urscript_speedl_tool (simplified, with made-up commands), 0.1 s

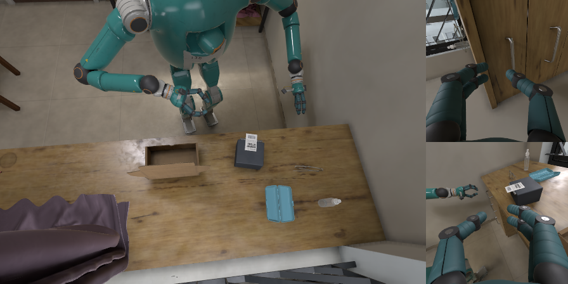R 4 816 446, 92 35 -19, -26 16 -95, 35, tips 0 -27 145, 12 25 146, -12 25 146. L 507 1005 531, 13 36 -92, 18 91 38, 30, tips 0 25 146, 12 -23 147, -12 -23 147. Base. Camera 1354, 5 94 33, 100 -5 0

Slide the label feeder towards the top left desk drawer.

right: speedl(in_tool([0.000, 0.000, 0.000, 0.00, 0.00, 0.00]), a=5)
right: rq_move(183)
right: set_thumb([0.000, 0.000, 0.000])
right: set_index([0.000, 0.000, 0.000])
right: set_middle([0.000, 0.000, 0.000])
left: speedl(in_tool([-0.028, 0.080, 0.006, -0.24, -0.05, -0.58]), a=5)
left: rq_move(193)
left: set_thumb([0.000, 0.000, 0.000])
left: set_index([0.000, 0.000, 0.000])
left: set_middle([0.000, 0.000, 0.000])
set_base([0.000, 0.000, 0.00])
